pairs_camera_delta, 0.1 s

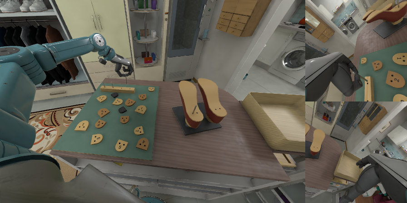R 500 28 128, 0 71 70, 45 -63 64, 96, tips 15 -12 123, 21 106 124, 4 106 125. L -156 -149 658, 0 71 71, -88 33 -34, 0, tips 17 -36 106, 19 -53 108, 7 -45 65. Base. Head 27 45. Camera 513, 0 -71 -70

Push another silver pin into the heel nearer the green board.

R: position x=+0 y=+0 z=+0 | L: position x=+48 y=+6 z=-37 rotation rx=-0.6 ry=+7.7 rz=+6.9 thumb thumb_x=+0 thumb_y=-3 thumb_z=-1 index index_x=+0 index_y=+3 index_z=-2 middle middle_x=+0 middle_y=+0 middle_z=+1 | head pan=-0.1 tilt=+0.0
